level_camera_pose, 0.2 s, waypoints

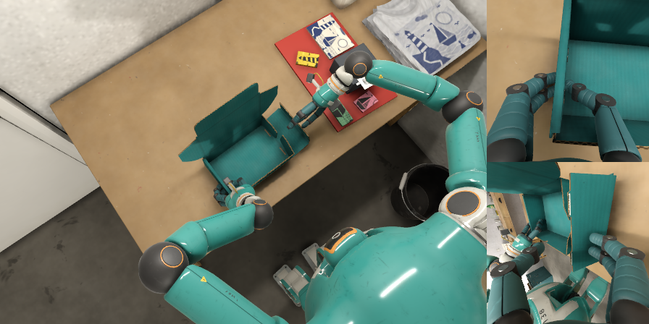R 167 995 379, -60 67 -45, 53 75 41, 69, tips 0 -45 146, 12 41 147, -12 41 147. L -49 1077 202, -39 80 46, 77 0 64, 4, tips 0 2 143, 12 -19 146, -12 -19 146. Base. Camera 1112, 0 97 25, 100 0 0
R542749345440567455553575541069t500500500i500500500m500500500 L488769301461580546577500564004t500500500i500500500m500500500 B500500500

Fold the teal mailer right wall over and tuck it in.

R549752350439565454551576540072i500503500m500502500 L488772300463581546577500564000t500489494i500513496m500515496
